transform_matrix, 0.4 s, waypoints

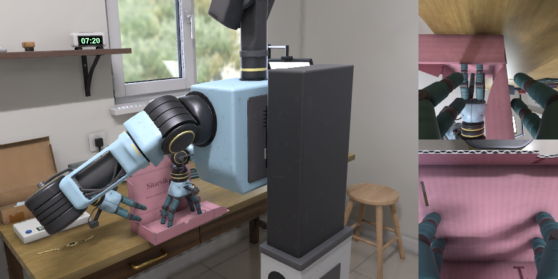R 422 -49 14, 0 0 -100, -2 100 0, 112, tips 19 -66 131, 19 66 131, -19 66 131, -19 -66 131. L 458 115 81, 1 -82 -57, 100 1 0, 60, tips 19 38 130, 19 -38 131, -19 -38 131, -19 38 131. Base. Camera -535 673 584, 72 -65 -25, -67 -74 -3
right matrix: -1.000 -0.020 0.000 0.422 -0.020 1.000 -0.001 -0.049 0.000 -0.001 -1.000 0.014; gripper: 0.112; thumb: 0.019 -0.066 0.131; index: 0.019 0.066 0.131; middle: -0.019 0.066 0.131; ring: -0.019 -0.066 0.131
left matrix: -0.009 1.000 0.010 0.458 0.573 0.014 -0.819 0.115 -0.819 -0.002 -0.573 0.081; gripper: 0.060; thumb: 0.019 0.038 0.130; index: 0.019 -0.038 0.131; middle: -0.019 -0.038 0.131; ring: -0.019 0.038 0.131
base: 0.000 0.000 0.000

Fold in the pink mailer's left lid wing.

right matrix: -1.000 -0.024 -0.005 0.420 -0.024 1.000 0.004 -0.050 0.005 0.005 -1.000 0.032; gripper: 0.090; thumb: 0.019 -0.052 0.132; index: 0.019 0.053 0.131; middle: -0.019 0.053 0.131; ring: -0.019 -0.053 0.132
left matrix: -0.010 1.000 0.008 0.452 0.572 0.013 -0.820 0.167 -0.820 -0.003 -0.572 0.093; gripper: 0.062; thumb: 0.019 0.041 0.131; index: 0.019 -0.041 0.131; middle: -0.019 -0.041 0.131; ring: -0.019 0.041 0.131
